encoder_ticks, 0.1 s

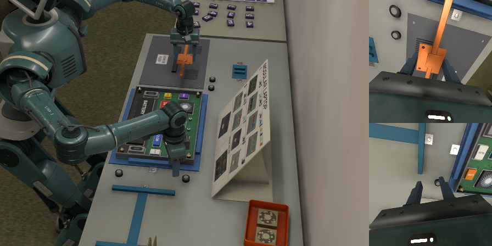R joints 89 51 -92 91 -90 87 19, 502 -278 80, 0 0 -100, -36 93 0, 42. L joints 78 64 -77 100 -95 91 126, 460 340 82, 2 -1 -100, -100 -2 -2, 61. Torso joints 337. Base. Camera 658 -1420 1220, -8 76 -64, 99 12 2
3064,2627,997,3084,1020,3038,2263,42,2934,2777,1166,3187,965,3086,3487,61,337,0,0,2048

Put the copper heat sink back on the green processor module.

3053,2565,999,3022,1015,3032,2072,42,2936,2715,1167,3198,955,3098,3558,51,337,0,0,2048
